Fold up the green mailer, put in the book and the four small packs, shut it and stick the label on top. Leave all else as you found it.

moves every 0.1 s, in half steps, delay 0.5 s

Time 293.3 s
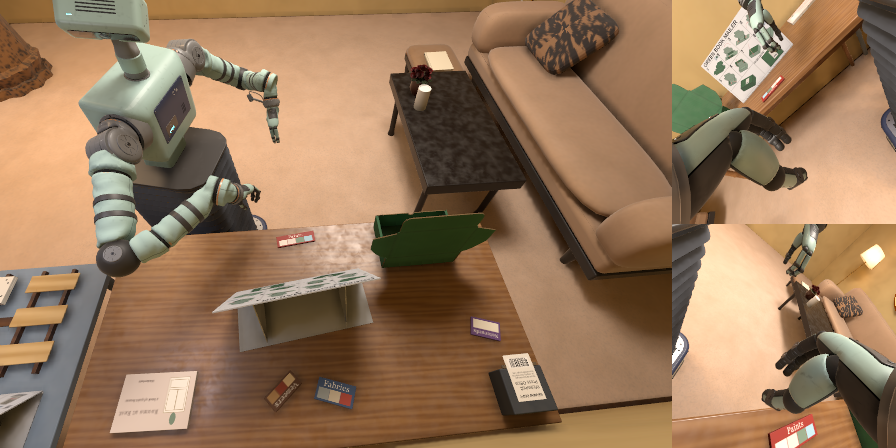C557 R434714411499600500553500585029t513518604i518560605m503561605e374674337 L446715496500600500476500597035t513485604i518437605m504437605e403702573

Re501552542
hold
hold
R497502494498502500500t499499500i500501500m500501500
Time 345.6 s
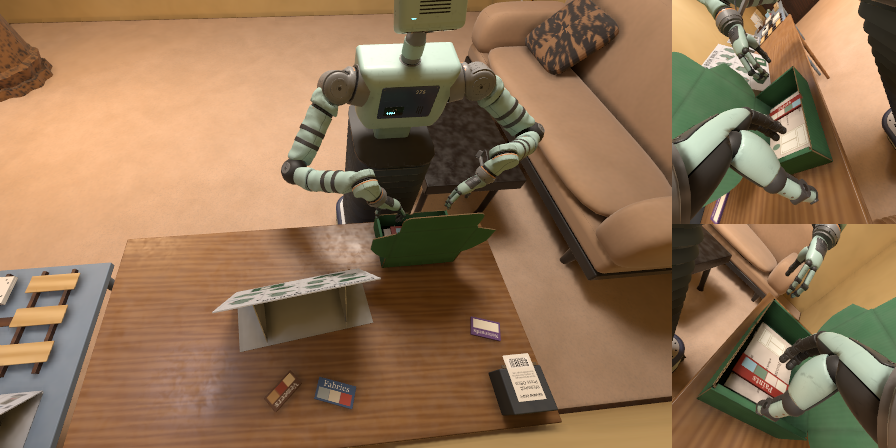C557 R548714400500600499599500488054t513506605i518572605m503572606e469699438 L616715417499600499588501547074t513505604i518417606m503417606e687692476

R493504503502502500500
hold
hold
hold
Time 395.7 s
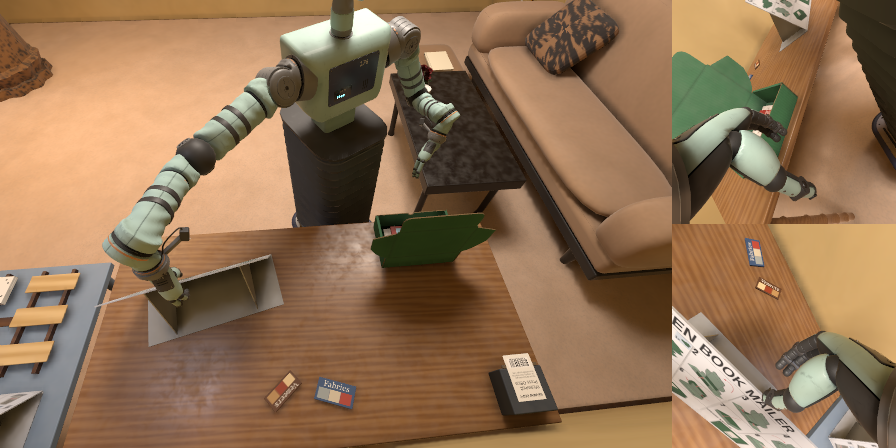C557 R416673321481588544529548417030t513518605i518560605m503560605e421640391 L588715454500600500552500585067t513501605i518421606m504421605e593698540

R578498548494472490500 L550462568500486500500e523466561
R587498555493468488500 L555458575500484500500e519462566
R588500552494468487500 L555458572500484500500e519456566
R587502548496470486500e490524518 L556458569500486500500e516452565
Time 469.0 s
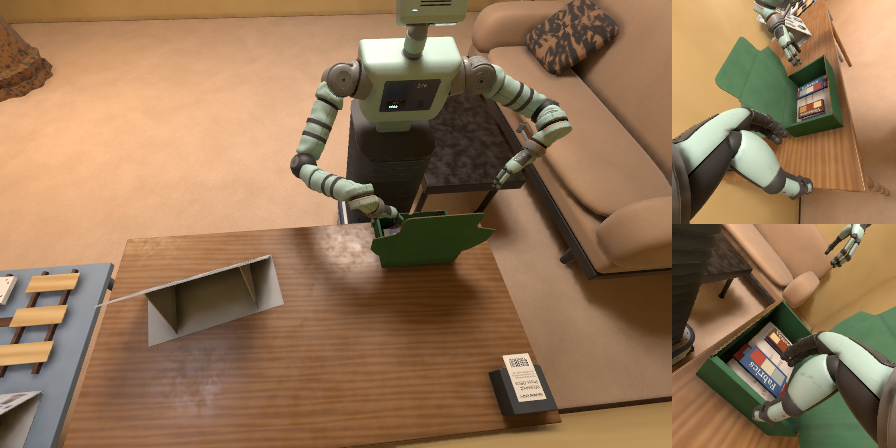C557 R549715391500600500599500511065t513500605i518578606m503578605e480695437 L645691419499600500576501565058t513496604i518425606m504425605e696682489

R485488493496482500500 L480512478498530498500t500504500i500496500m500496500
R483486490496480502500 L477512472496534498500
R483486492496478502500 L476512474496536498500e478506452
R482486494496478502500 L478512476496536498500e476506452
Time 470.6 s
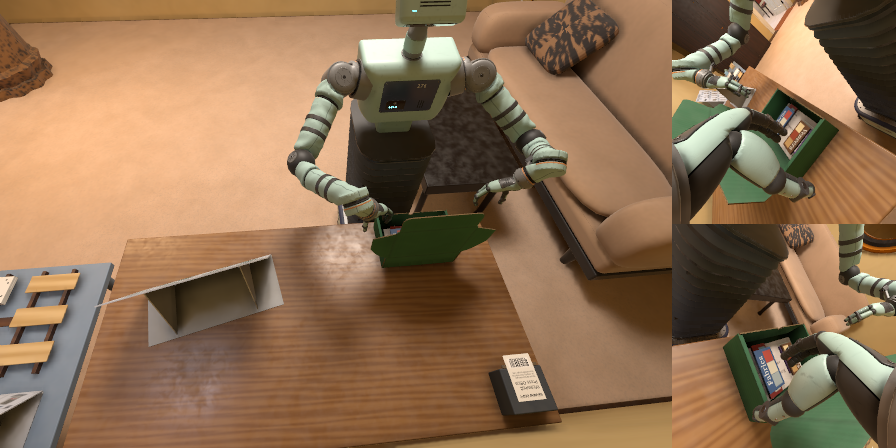C557 R538704384500600491582505557066t513500605i518579606m503578605e480682428 L631699401502600493599497486065t513500604i518422606m504422605e679687459

R505496470 L487502449496524500500e449476449
R505496470 L493498445496514500500
R505494470 L499494448498504498500
R505494470 L501492448
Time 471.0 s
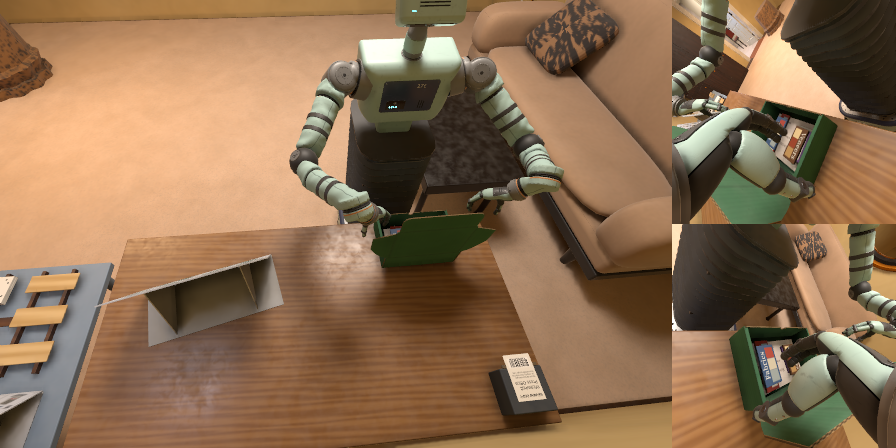C557 R537701378501599489577506564066t513500605i518579606m503578605e484677424 L626701395502600491593495463065t513500604i518422606m504422605e672684450

R507496472 L503492450
R503500484 L501496472
L501498494
hold
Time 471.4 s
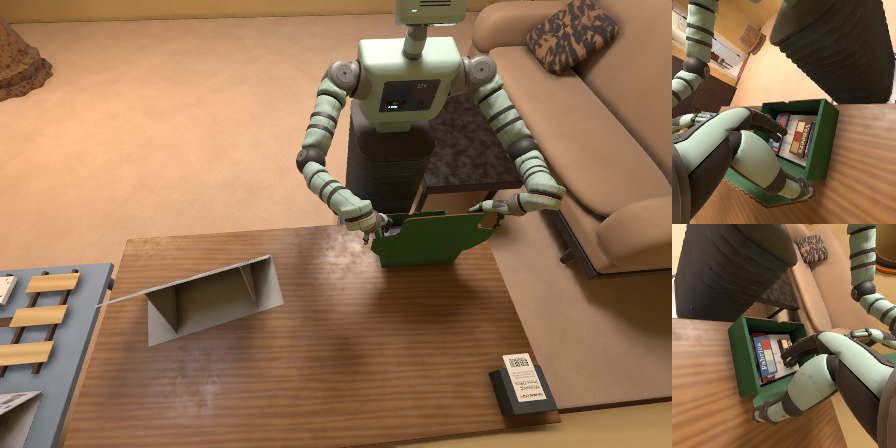C557 R538700370502599489576506565066t513500605i518579606m503578605e490673420 L625701382501599490588494452065t513500604i518422606m504422605e662678440

hold
R506500505t500502500i500499500m500497500 L494502501t500496500i500502500m500503500
R512500503t500508500i500493500m500492500e518498496 L488502501t500491500i500508500m500508500
R512502503t500511500i500489500m500488500e519500494 L488502501t500487500i500511500m500512500
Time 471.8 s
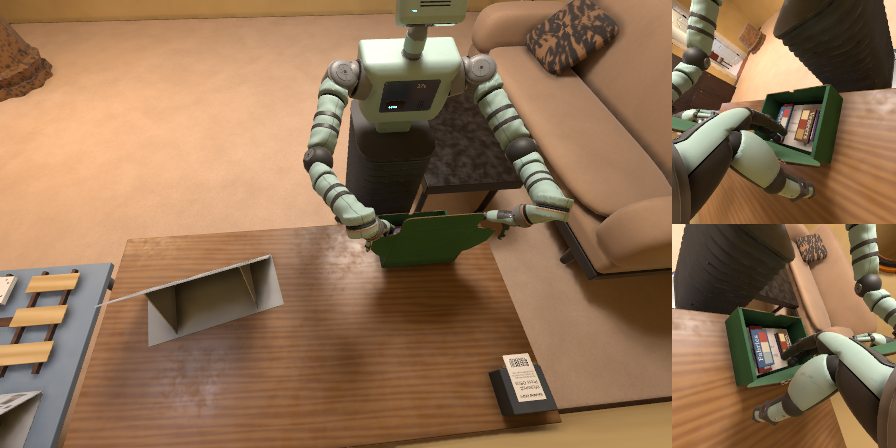C557 R539700366502599489576506565066t513500605i518579606m503578605e494670419 L625700375501599489588494453065t513500604i518422606m504422605e657673435

R510502503t500511500i500490500m500488500 L490502501t500488500i500511500m500512500
R508500505t500510500i500490500m500493500 L492500501t500494500i500507500m500507500
R504500504t500503500i500496500m500495500 Lt501490499i500506499m500503499
Rt500503500i500495500m500496500 Lt500501500i500502500m500502500
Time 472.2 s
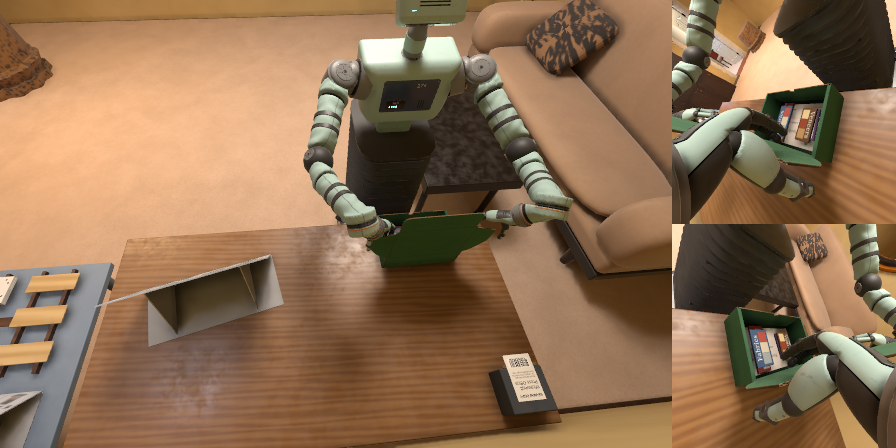C557 R540699366501599488576506565061t513502605i518577606m503575605e495671418 L624700375501599489588494453059t513496604i518424606m504425605e656674435

R500500504500502500500t500503500 L500502504500498502500t500499500i500502500
R499500508498514498500t500504499i500495499 L497502510498486502500t501486497i500511498m500507499
R501500514496528496500t501517496i500487497m501494498 L497500514496472504500t500499500i500502500m500502500
R502500518496534496500t500503500i500497500m500499500 L497498516495466506500t500492499i500505499m500503499
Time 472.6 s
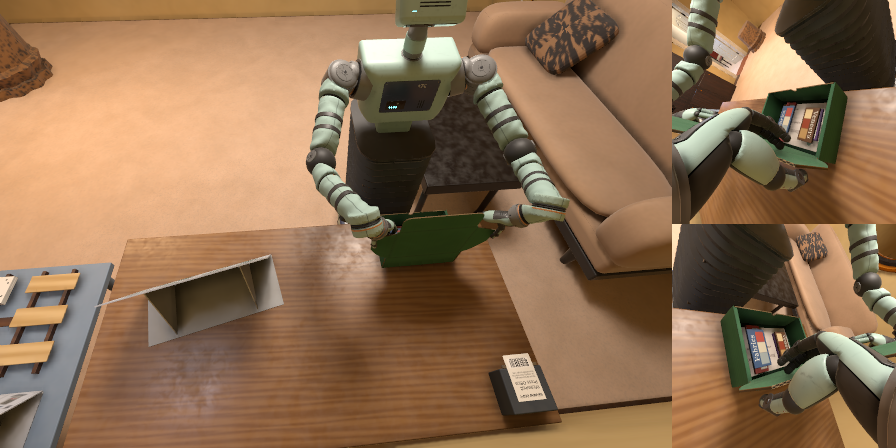C557 R542700366501599488576506565037t513514605i518565606m503563605e496671418 L622699375502599489588493453034t513483604i518436605m504436605e655674434

R501500516497534494500t500498501i500503501m500501500 L494500518495466506500t500505501i500496501m499499500e516534524
R503500514497534494500t501494501 L495500516495466506500t500504501e512534523
R503500514497534494500t502496501 L493500513495466506500t501505501e512528523
R505500514497534492500t502497500 L493500513495466506500e510526523
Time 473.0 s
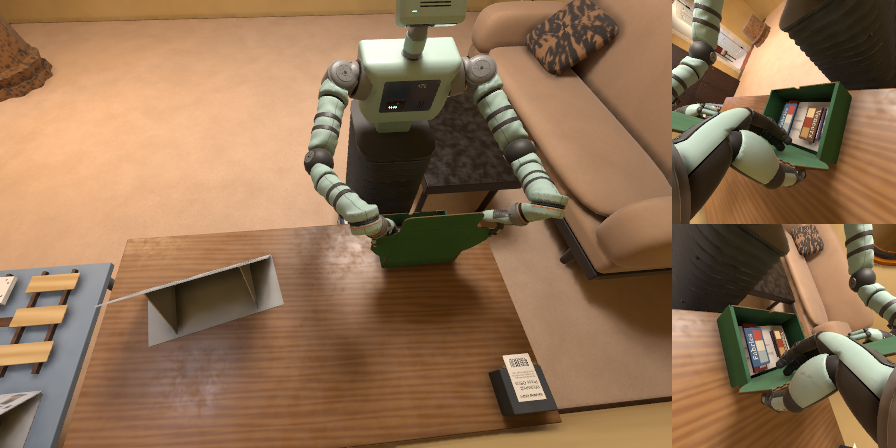C557 R542699368501599487585506553023t512522603i518555604m504560605e492674420 L622699376501599487594495466026t512479604i518442605m504439605e658677437

R505500514497534492500t503499500 L493500513495466506500t503501500
R505500514497534494500 L491500513495464506500m500501500
R507498515497536492500t504501500m499499500 L491498511493464507500t504499500
R509498513497536492500 L489498511493466507500
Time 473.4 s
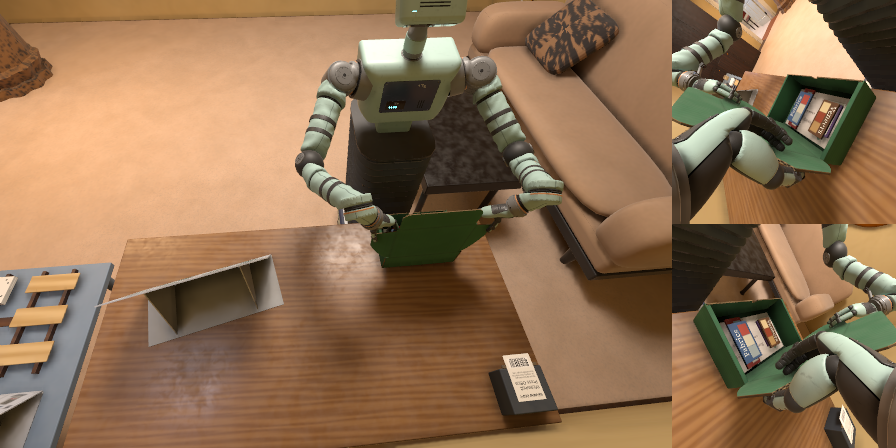C557 R543699370501599484595504532032t511517604i518561606m504562605e485681425 L620699379501599484599497489032t511484605i518439605m504438605e662685443

R509500513495534491500e494524518 L489500511495466508500t504498500m499501500
R509500513495534491500t503502501m499498500e496524518 L489500511495466508500
R509500511495534491500t503503500e497520516 L489500511493466507500t503497500
R509500511495532491500e499520516 L487500509491466507500t503496500
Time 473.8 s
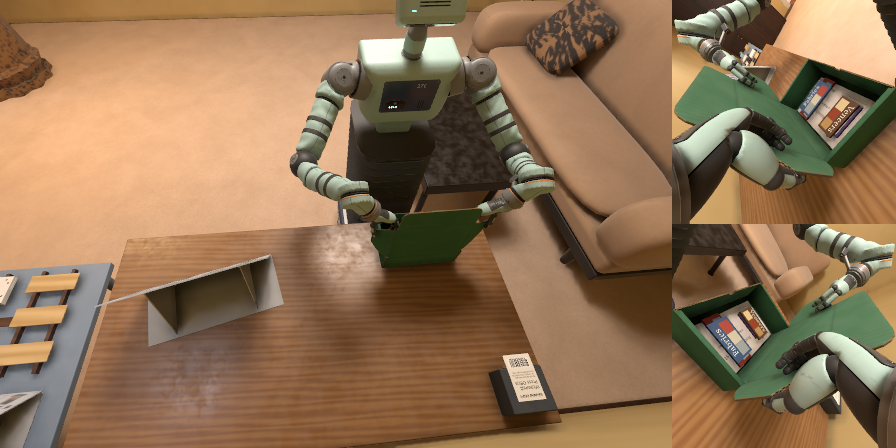C557 R544699373502598481600499505034t511515604i518561606m504562605e481686430 L619699381501598481599502516034t511485605i518439605m504438605e664692449

R511500511493532491500m500498499 L487500507491468507500
R511500511493534491500t502503500 L487500507491468507500t502496500e483524514
R511500511493534489500 L485500507491466507500t502496500m500501500e479526512
R511498509493532489500t502504500 L485498507491466509500e479522512
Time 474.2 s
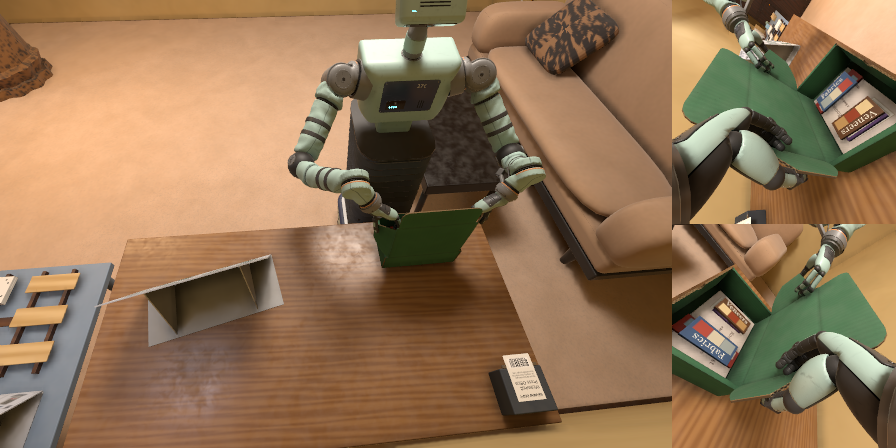C557 R547698375503597477597491477033t513515605i518561606m503562606e479692435 L616698383502597477589509544033t513485605i518439605m503438605e664698455

R513500507493532489500 L485498507491468509500t501496500m500501500e475522512
R513500507493532489500m500501500 L486500505491468509500
R513500507495532487500t501503499 L486500505491468509500t501496499m500499500
R514500505495532487500t501503499 L486500503491468511500m500499500
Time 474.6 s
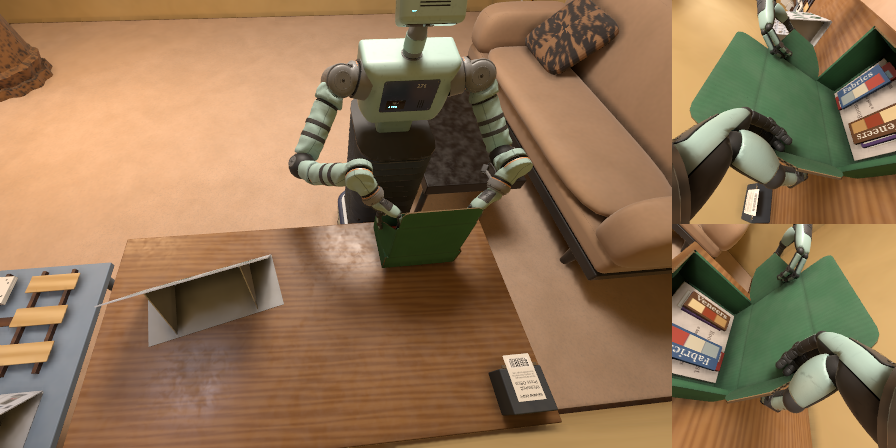C557 R549698377503596471588484456032t513516605i518561606m503561605e479698439 L614698383502596471577517562032t514484605i518439605m503439605e661704459

R514500505493532487500 L486500501493468511500
R514500505493532487500 L486500501493468511500
R514500503495532487500 L486500503493468511500
R514500503495532486500 L486500501493468513500
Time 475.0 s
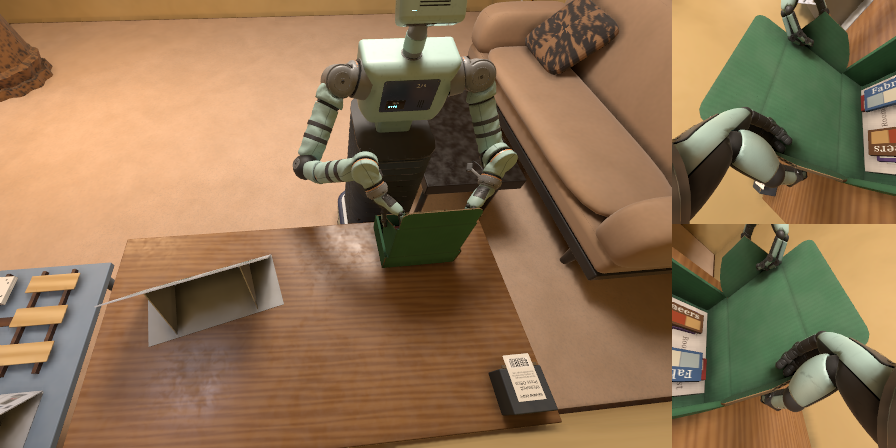C557 R551697378505594466573474437031t513517605i518561606m503561605e483703443 L611697384503594466557526577030t513483605i518439605m503439605e655710463

R514502503495532486500 L486502499493468513500t502499500
R514502501497532488500 L486502499493468511500e466508499
R514500501497530490500t502501500 L486500499493470509500e481500492
R510502503497518494500 L490500499495482506500t502500500e491498491
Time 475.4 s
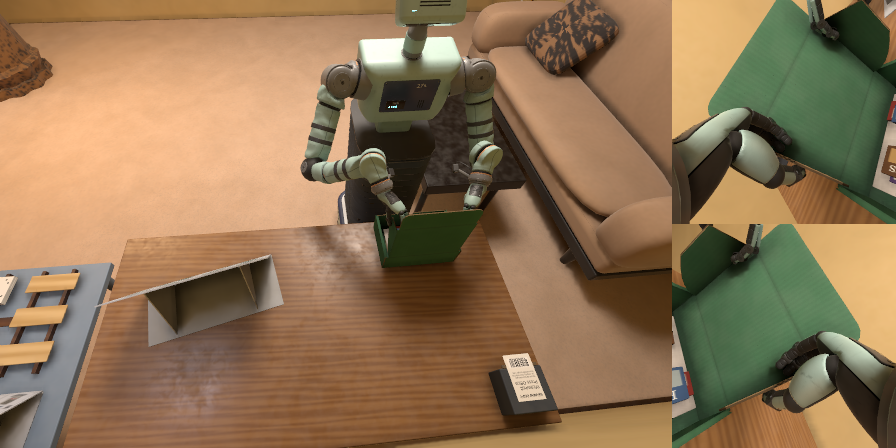C557 R554697378505592461552464423030t512518604i518561606m503561605e490709446 L608697384503592461534536587029t513481604i518439605m503439605e647714465

Rt502500500 L496502502
L498504502500500500500t502500500
Lt502501500
L500502502500502498500
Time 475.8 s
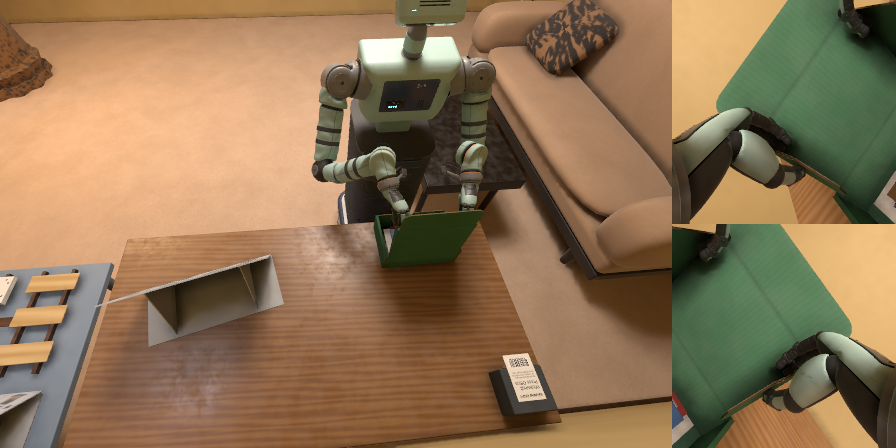C557 R557696378505590457526457414030t512519604i518561606m503561605e500714449 L605696383504590457507543590029t513481604i518439605m503439605e640717466

R496502502501488506500 L504502502503514494500
R492504501503474512500t503499500 L508504503505526490500
R490504501505468514500t502499501 L510504505505530488500
R488502501505468513500 L510502505507530487500
R488502501503468512500 L510502503507532487500
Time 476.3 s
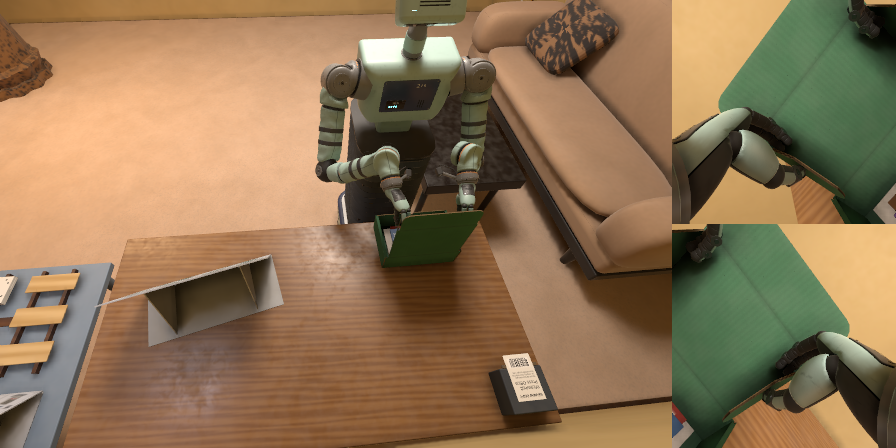C557 R557696378505590456526457414030t512518604i518561606m503561605e501714450 L605696383504590457506543590030t513482604i518439605m503439605e640716466

R488504501503470514500 L510502503505532488500
R490504501505470514500 L512504503505530488500
R490502501505468513500 L512504503507530489500
R490504499505468513500t500501499 L510504501507532489500t500500501
